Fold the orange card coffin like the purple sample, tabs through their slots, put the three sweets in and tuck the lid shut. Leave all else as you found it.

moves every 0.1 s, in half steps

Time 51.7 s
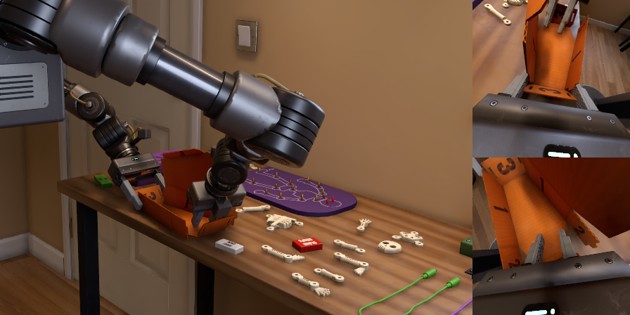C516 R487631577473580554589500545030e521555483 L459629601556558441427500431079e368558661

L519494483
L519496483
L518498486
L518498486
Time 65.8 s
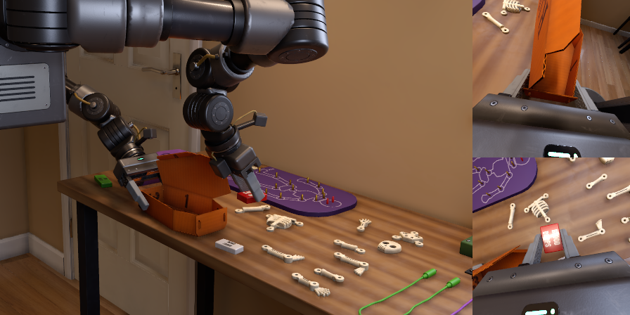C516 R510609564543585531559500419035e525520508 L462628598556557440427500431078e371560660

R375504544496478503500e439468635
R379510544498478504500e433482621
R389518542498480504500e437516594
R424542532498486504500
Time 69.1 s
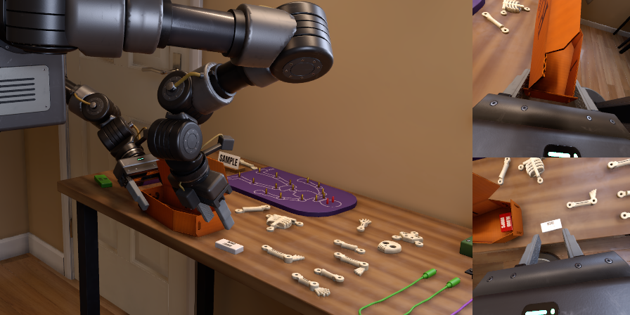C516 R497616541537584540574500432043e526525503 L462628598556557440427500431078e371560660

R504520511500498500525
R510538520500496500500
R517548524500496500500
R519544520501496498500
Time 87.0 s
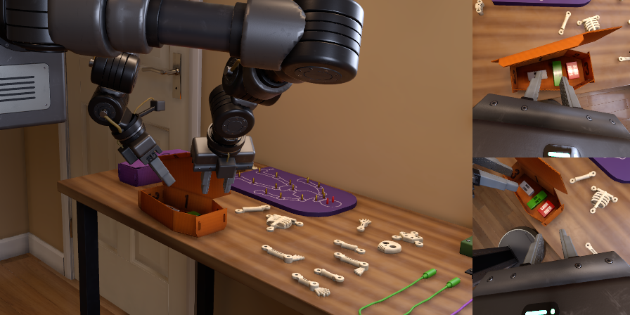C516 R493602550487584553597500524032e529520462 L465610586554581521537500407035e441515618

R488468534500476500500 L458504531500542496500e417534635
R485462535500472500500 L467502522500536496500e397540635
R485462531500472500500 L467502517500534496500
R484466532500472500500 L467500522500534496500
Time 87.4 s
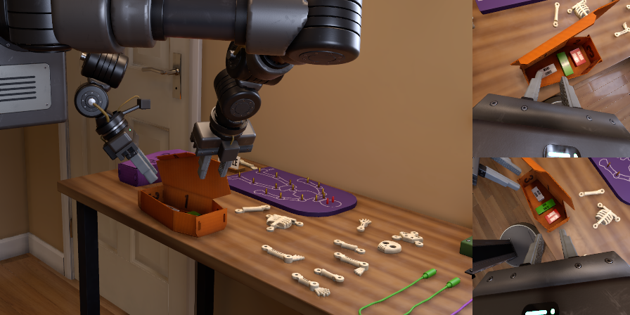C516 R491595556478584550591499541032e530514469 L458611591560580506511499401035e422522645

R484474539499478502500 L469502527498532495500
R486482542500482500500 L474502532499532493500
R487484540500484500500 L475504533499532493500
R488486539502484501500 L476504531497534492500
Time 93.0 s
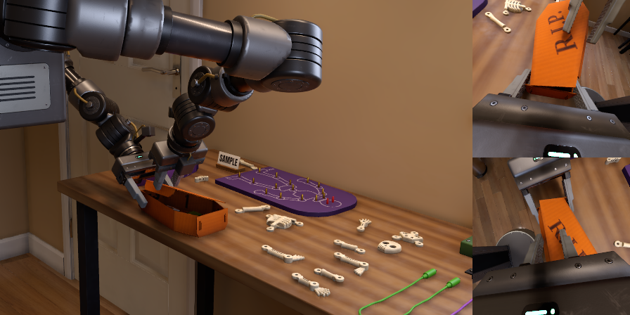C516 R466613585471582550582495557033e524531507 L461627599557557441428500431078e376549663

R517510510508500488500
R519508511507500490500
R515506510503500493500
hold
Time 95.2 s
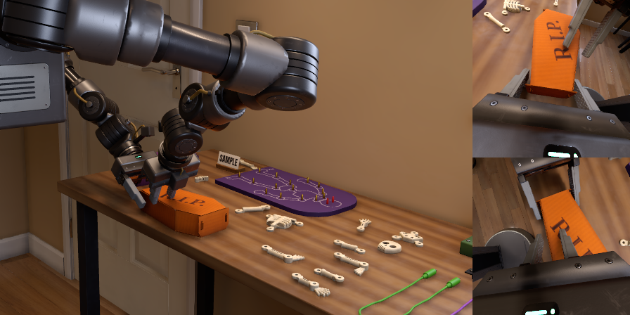C516 R464619584476581553581487557033e522538506 L461627599556557440427500431091e376549663

hold
hold
hold
R503488495 L488488512
R508458488e512460493 L467468535
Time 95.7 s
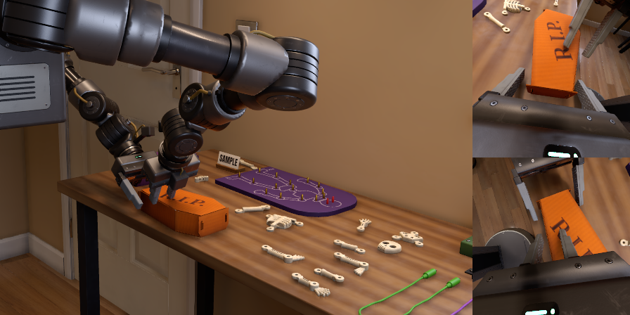C516 R464619583476581553581487557032e523538505 L461627599556557440427500431100e376549664

R526438475499502502500e522440473 L446446552503494504500
R541442456497504505500 L431434556508488511500
R556462438497506507500 L424428548517482519500
R565476429497508507500 L423426545524476525500
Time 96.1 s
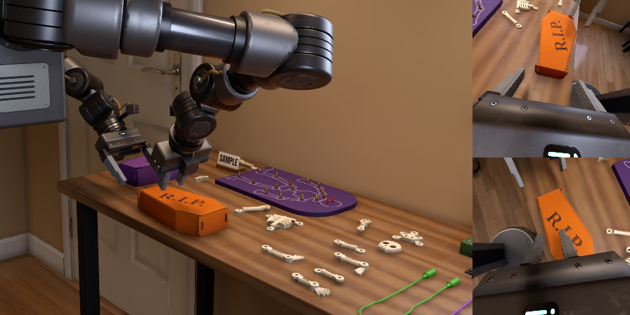C516 R471609576475581552583490555032e527528495 L448615610556564448433499426100e361536670

R571482426495508506500 L438440532520478523500e450426516
R571484426494508508500 L464468520511486514500e476454508
R570484427494508508500
R569486427494508508500 L499502502
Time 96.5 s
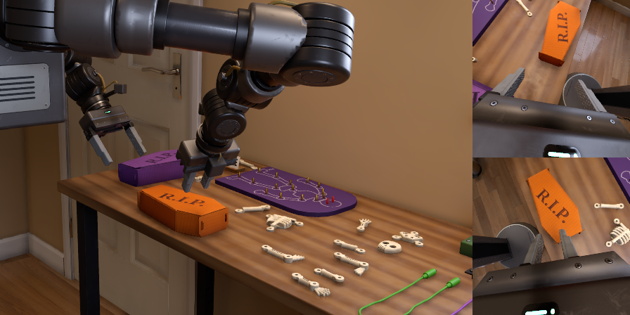C516 R485605561474582551586496550032e530523475 L440607615554574460441500419100e355527672

R554488444497506507500
R529494467
hold
R499500502
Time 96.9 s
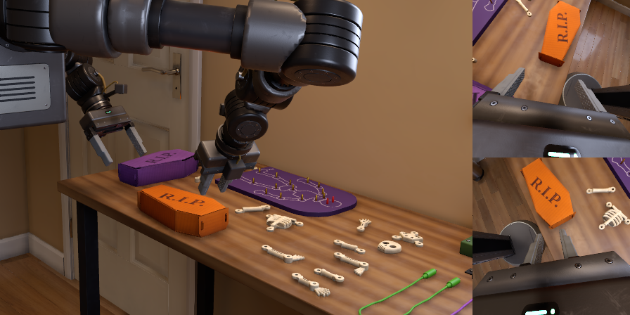C516 R492604553472581551588500548032e530521464 L440607614554574460441500420100e355527672

hold
L500500500
hold
L500498496
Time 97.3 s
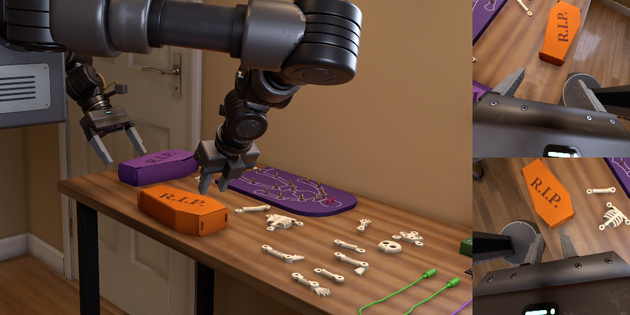C516 R492604553473582551588500548032e530521464 L440607615554574460441500420100e355527672

L499498497
hold
hold
hold
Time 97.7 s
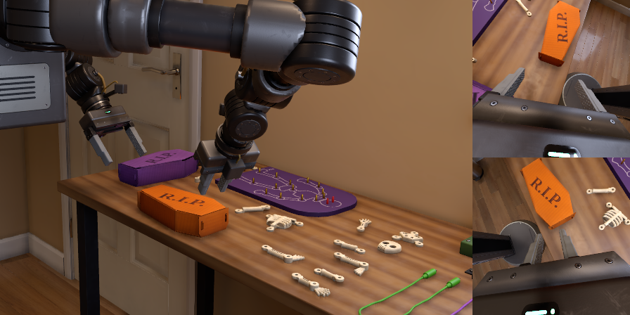C516 R492604553473582551588500548032e530521464 L440607614554574460441500420100e355527672

hold
hold
hold
hold
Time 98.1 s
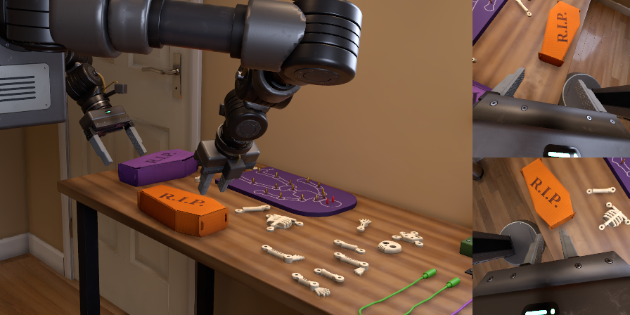C516 R492604553473582551588500548032e530521464 L440607614554574460441500420100e355527672

hold
hold
hold
hold
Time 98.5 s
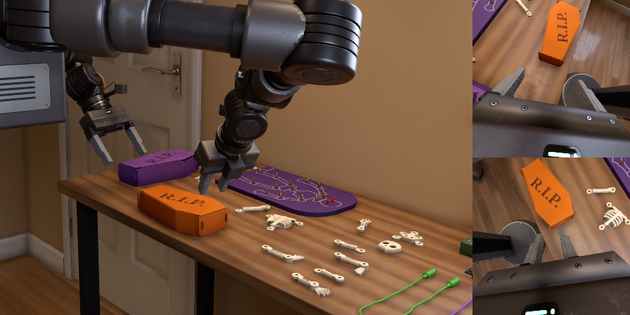C516 R492604553473582551588500548032e530521464 L440607614554574460441500420100e355527672

done
